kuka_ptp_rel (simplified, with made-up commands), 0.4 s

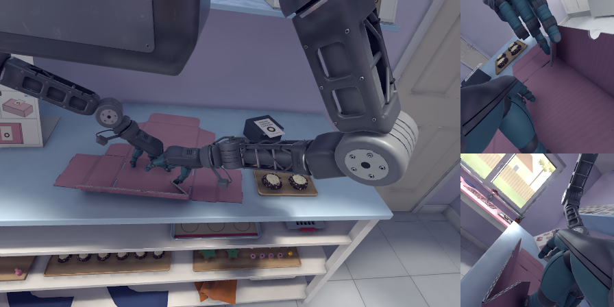R joints -21 42 -42 101 -67 39 56, 163 -55 83, 9 54 -84, -7 84 54, 52, tips 15 2 124, 15 94 125, 6 44 74, -10 40 66. L joints 30 32 -94 91 46 -24 -26, 261 6 13, 6 -2 -100, 2 100 -1, 72, tips 15 14 122, 16 -103 125, 6 -44 74, -10 -40 66. Torso joints 720. Base. Camera -351 -196 624, 77 -6 -64, 3 -99 13

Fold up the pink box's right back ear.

R: PTP_REL {A1 -3.94, A2 1.91, A3 5.87, A4 0.33, A5 4.64, A6 2.46, A7 -10.73}
R: GRIP(52.4)
R: SET_thumb({thumb_x -0.1, thumb_y -0.5, thumb_z 0.0})
L: GRIP(57.5)
